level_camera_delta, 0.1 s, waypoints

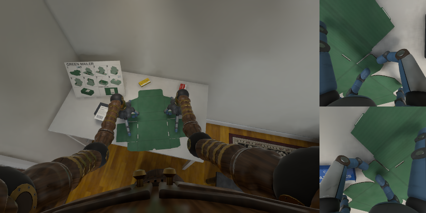R 110 1123 539, -14 99 -1, -99 -14 -8, 34, tips 0 -29 166, 145 0 159, 0 24 163, -145 0 159. L -232 1122 510, 14 99 1, -99 14 -9, 33, tips 0 29 166, 146 0 157, 0 -24 163, -143 0 160. Base. Camera 1140, 0 88 48, 100 0 0

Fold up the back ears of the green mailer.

R484473497500503500485t500509495i502500499m500500500r498500499 L516472500501502500485t500490494i501500500m500501500r496500497 B500500500
